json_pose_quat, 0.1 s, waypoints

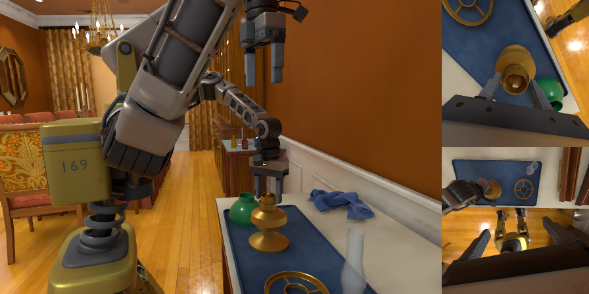R 320 -119 1255, 0 0 -100, 0 -100 0, 110. L 416 28 919, 0 0 -100, -48 88 0, 59. Base. Camera 38 -652 1217, 32 93 -18, 94 -33 -4
{"right": {"position": [0.320, -0.119, 1.255], "rotation": [0.000, -1.000, 0.000, 0.001], "gripper": 0.110}, "left": {"position": [0.416, 0.028, 0.919], "rotation": [0.001, 0.248, -0.969, 0.000], "gripper": 0.059}, "base": [0.000, 0.000, 0.000]}

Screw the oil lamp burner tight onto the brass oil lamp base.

{"right": {"position": [0.320, -0.119, 1.254]}, "base": [-0.001, 0.000, 0.000]}
